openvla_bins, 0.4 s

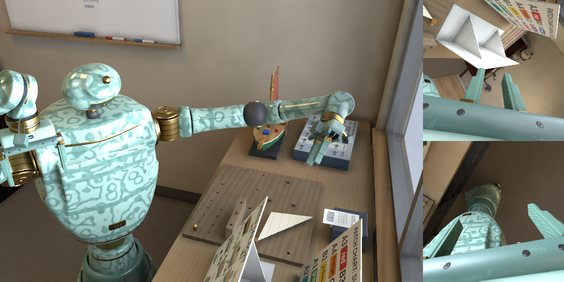R -412 74 920, 1 87 50, -85 27 -45, 110. L 301 57 1141, -47 83 -31, 29 -19 -94, 30. Base. Camera 1800, -1 -87 -50

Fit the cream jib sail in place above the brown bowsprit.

128 128 128 128 128 128 255 100 180 149 163 158 158 69 128 128 128
